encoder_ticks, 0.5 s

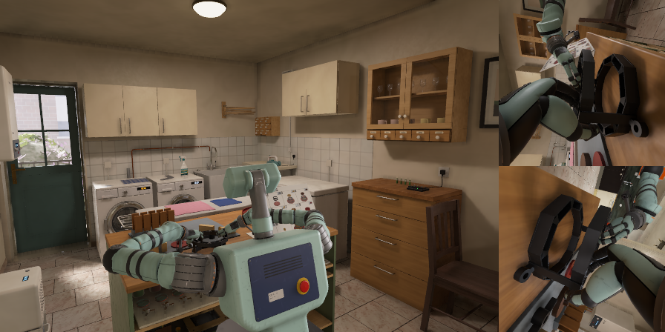R joints 81 65 -62 95 109 -32 -76, 667 -123 940, 81 17 -56, -21 98 0, 34, tips 13 16 104, 18 62 105, 4 63 106. L joints 86 57 -65 97 96 -31 -33, 633 37 937, 59 -24 -77, 0 95 -30, 35, tips 12 -16 104, 18 -63 105, 3 -63 105. Torso joints 153. Base. Camera -681 493 1474, 86 -50 -12, -50 -87 -1
2974,2784,1346,3124,3287,1689,1189,34,13,16,104,18,62,105,4,63,106,3024,2696,1313,3149,3142,1697,1676,35,12,-16,104,18,-63,105,3,-63,105,153,0,0,2048

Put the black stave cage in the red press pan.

2974,2784,1346,3124,3288,1689,1189,18,13,22,104,18,52,105,4,52,106,3025,2694,1313,3148,3142,1697,1677,20,12,-23,104,18,-56,105,3,-53,105,153,0,0,2048
